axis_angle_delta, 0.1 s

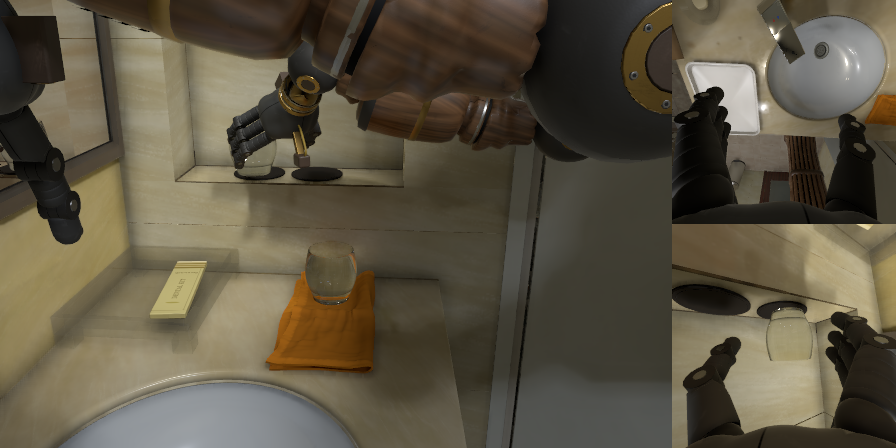R 680 -446 236, 41 -67 -62, 85 53 0, 104, tips 0 -62 145, 23 60 147, 0 60 147, -23 60 147. L 700 237 313, 0 0 -100, 0 -100 0, 126, tips 0 76 145, 23 -74 147, 0 -74 147, -23 -74 147. Camera 484 522 445, 8 -94 -33, -100 -9 0

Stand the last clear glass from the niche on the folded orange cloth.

right position: 1.8 -2.0 -0.8; rotation: 0.49 -0.55 0.68 0.2; gripper: 10.3; thumb: 0.0 0.1 0.0; index: 0.0 0.0 0.0; middle: 0.0 0.0 0.0; ring: 0.0 0.0 0.0
left position: 0.0 0.0 0.0; rotation: 0.60 0.80 0.05 0.1
